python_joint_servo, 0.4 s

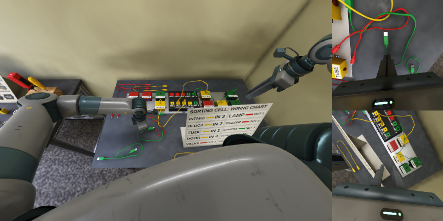R joints 110 113 -99 132 -86 88 -14, 318 -536 1095, 21 14 -97, 55 -84 -1, 28. L joints 71 16 -108 111 -113 84 15, 428 40 833, -2 15 -99, -100 -6 1, 3. Torso joints 813. Base. Head -19 58. Camera 118 -25 1523, 49 -17 -85, -33 -95 0
right.servo_j([1.924, 1.979, -1.729, 2.297, -1.499, 1.544, -0.241])
right.gripper.move(0.028)
left.servo_j([1.247, 0.277, -1.887, 1.942, -1.978, 1.468, 0.258])
left.gripper.move(0.003)
torso.move(0.813)
base.move(0.000, 0.000, 0.000)
head.move(-0.332, 1.019)

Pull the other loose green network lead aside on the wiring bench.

right.servo_j([1.924, 1.979, -1.730, 2.293, -1.500, 1.543, -0.244])
left.servo_j([1.190, 0.422, -1.868, 2.016, -2.108, 1.286, 0.206])
left.gripper.move(0.022)
